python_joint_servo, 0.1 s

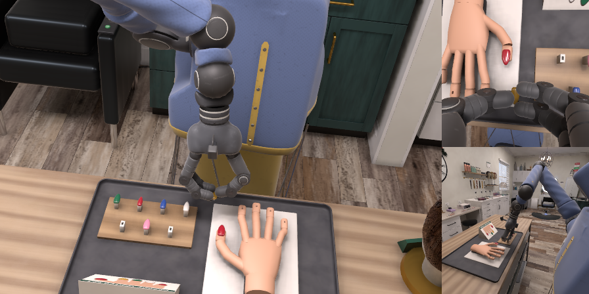R joints 139 23 -111 137 -56 13 -70, 532 12 78, 25 12 -96, 9 -99 -10, 0, tips 0 -13 158, 15 10 160, -15 9 160. Torso joints 455. Base. Camera 1332 110 936, -74 -9 -66, -19 98 8
arm.servo_j([2.421, 0.397, -1.938, 2.393, -0.983, 0.234, -1.216])
arm.gripper.move(0.000)
arm.move_thumb(0.000, -0.013, 0.158)
arm.move_index(0.015, 0.010, 0.160)
arm.move_middle(-0.015, 0.009, 0.160)
torso.move(0.455)
base.move(0.000, 0.000, 0.000)

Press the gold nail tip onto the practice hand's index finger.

arm.servo_j([2.394, 0.313, -1.913, 2.293, -0.982, 0.409, -1.213])
arm.move_thumb(0.000, -0.011, 0.156)
arm.move_index(0.015, 0.008, 0.159)
arm.move_middle(-0.015, 0.007, 0.159)
torso.move(0.454)
